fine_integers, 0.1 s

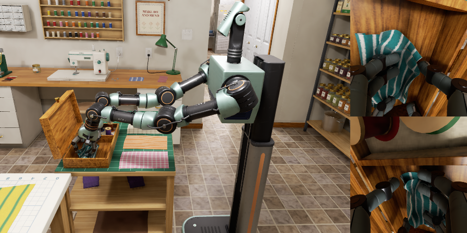R 748 -52 897, 37 12 -92, -93 13 -35, 26, tips 0 -22 146, 12 21 147, -12 20 147. L 748 50 895, 37 -11 -92, 93 12 36, 26, tips 0 23 146, 12 -21 147, -12 -21 147. Base. Camera 398 1207 1582, -7 -92 -40, -100 6 3
74756,-5176,89651,-18439,20642,-2257,2557,0,-2200,14567,1152,2087,14688,-1152,2047,14662,74768,5025,89536,18630,20533,2403,2647,0,2252,14564,1151,-2101,14657,-1152,-2109,14699,0,0,0

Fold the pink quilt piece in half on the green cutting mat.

74753,-5172,89651,-18440,20643,-2256,2608,0,-2177,14596,1152,2120,14715,-1152,2086,14673,74682,5096,89589,18629,20533,2402,2690,0,2269,14570,1152,-2141,14667,-1151,-2206,14665,-3,-7,2
